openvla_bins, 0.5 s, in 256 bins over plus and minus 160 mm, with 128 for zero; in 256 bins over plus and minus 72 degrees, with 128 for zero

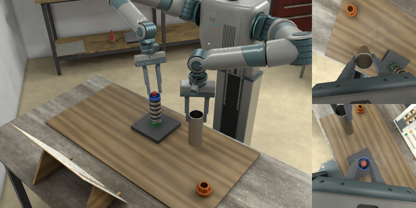R -7 -56 1442, 13 96 23, -97 18 -18, 38. L 160 57 1320, 4 81 59, -99 -3 11, 58. Base. Camera 1913, -4 -81 -58

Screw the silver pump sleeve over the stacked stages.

119 97 138 128 128 128 76 82 48 124 127 103 111 95 128 128 128
